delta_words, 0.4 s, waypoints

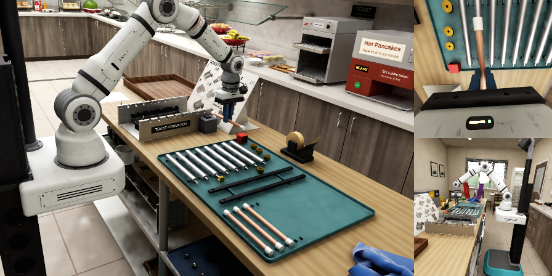R 112 492 1355, 0 100 0, -81 0 -58, 11. Base. Camera 635, 2 39 92, 100 -6 0

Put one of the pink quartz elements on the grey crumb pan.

R left 69 up 5 away 136 ccw 1 close 3 B500500500
